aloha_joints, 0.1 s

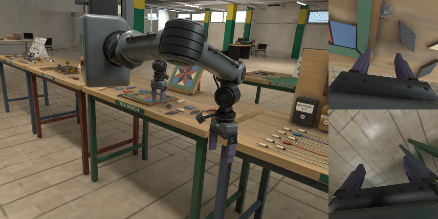R joints -24 100 8 122 -71 0 125, 332 -450 55, 0 0 -100, 0 100 0, 94. L joints 102 61 -116 126 -75 -4 -1, 371 299 46, 0 0 -100, 44 -90 0, 59. Torso joints 403. Base. Camera -165 -1126 460, 36 88 -30, 93 -36 5
[1.779, 1.068, -2.018, 2.191, -1.302, -0.072, -0.022, 0.63, -0.423, 1.754, 0.145, 2.130, -1.243, -0.007, 2.181, 1.00, 0.403, 0.000, 0.000, 0.000]

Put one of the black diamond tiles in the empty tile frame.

[1.739, 0.908, -1.969, 2.173, -1.296, -0.065, 0.141, 0.63, -0.420, 1.752, 0.144, 2.129, -1.245, -0.006, 2.179, 1.00, 0.403, 0.000, 0.000, 0.000]
